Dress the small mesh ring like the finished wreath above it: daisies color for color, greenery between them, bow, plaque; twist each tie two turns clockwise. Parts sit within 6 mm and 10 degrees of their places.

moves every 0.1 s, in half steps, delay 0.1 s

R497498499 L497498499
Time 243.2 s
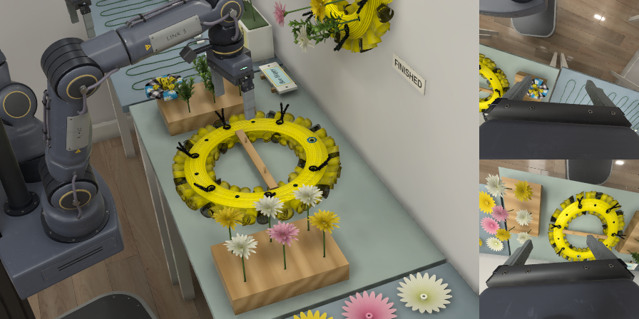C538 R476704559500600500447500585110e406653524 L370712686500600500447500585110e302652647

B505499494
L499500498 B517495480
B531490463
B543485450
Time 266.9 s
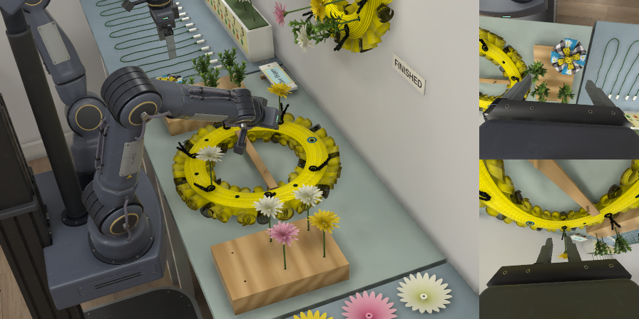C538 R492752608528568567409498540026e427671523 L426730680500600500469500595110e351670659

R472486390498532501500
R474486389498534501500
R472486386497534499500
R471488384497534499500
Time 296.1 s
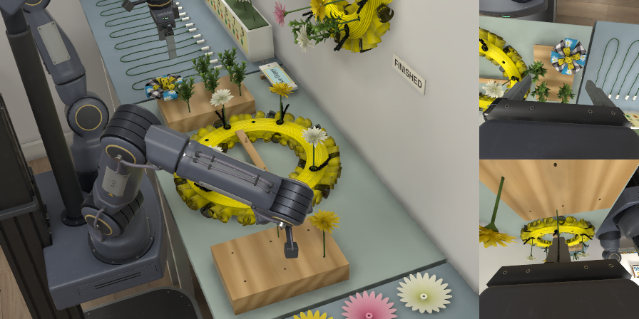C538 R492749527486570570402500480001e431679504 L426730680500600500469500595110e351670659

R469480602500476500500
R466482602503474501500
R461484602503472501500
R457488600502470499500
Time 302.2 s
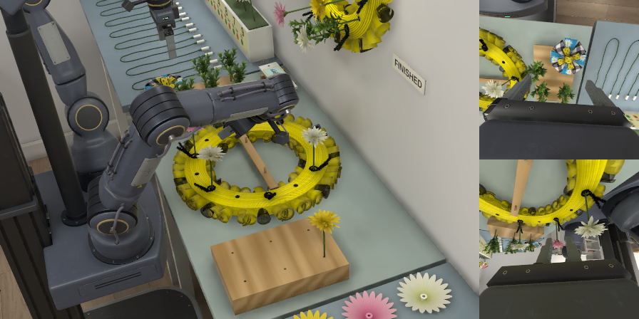C538 R467741588442568544441503419026e442679518 L426730680500600500469500595110e351671659

R551470409500530500500
R549476405497532499500
R546482402497532499500
R544488402498532501500
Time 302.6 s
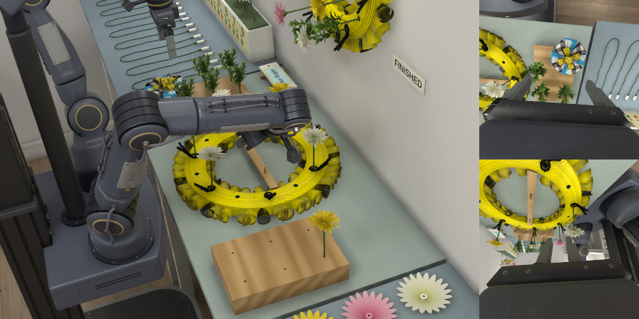C538 R479735568454569556424502435026e434676512 L426730680500600500469500595110e351671659

R542492403498532501500
R540496399498534501500
R540502399498534501500
R540504399497532499500
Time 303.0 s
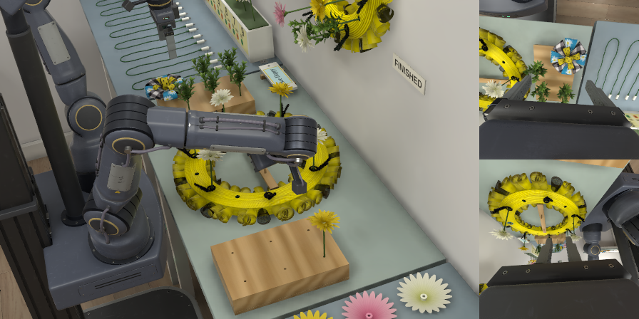C538 R488734546469569565410501456026e430676509 L426730680500600500469500595110e351670659

R538508401497532499500
R539512398500532500500
R540516399500530500500
R543518397497528499500
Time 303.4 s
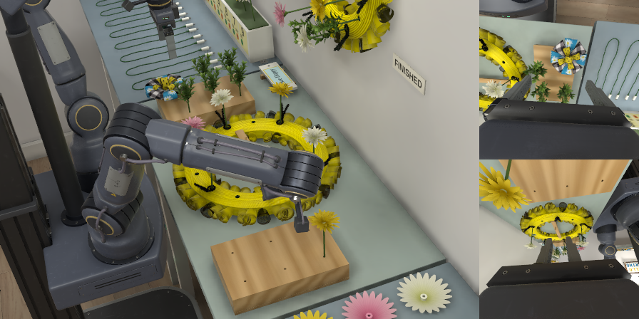C538 R497736523485570570402500479026e432679505 L426730680500600500469500595110e351670659

R545520403497526499500
R548524404498524501500
R549524413500520500500
R548524425500516500500
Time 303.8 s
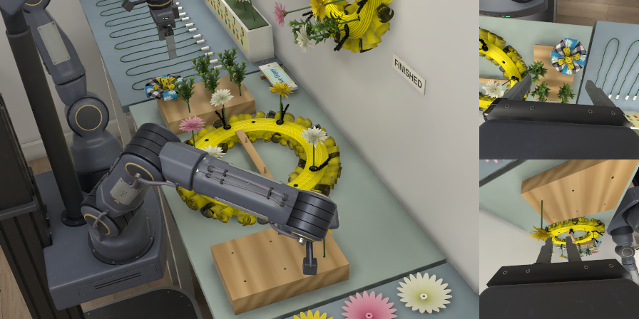C538 R508741502498570571400500498026e440686499 L426730680500600500469500595110e351670659

R538522449499510498500
R526516475499504498500
R513508491
hold
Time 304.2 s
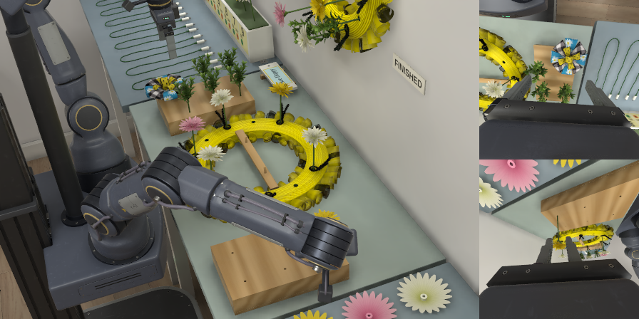C538 R516746492503571571400500504026e448696493 L426730680500600500469500595110e351670659

hold
hold
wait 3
R497496502
hold
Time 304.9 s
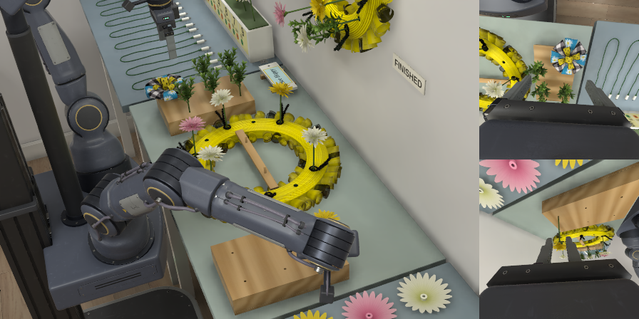C538 R516746492503571571400500504026e448697493 L426730680500600500469500595110e351670659

R497496502
hold
hold
R498514518
R498534536
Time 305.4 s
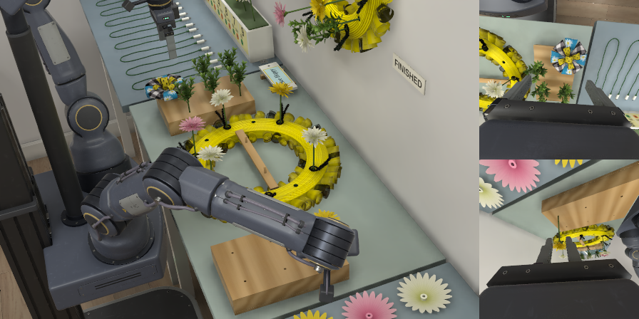C538 R516746493503571571400500504026e448697493 L426730680500600500469500595110e351670659

R499548552
R501554558
R499554559
R499550552
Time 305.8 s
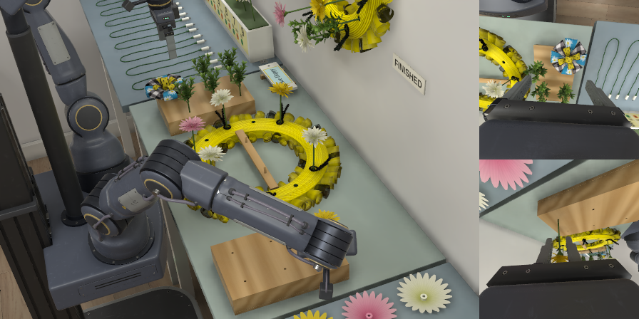C538 R516757504503571571400500504026e447694495 L426730680500600500469500595110e351670659

R499538540
R498526528
R499514516500502500500
R498506508
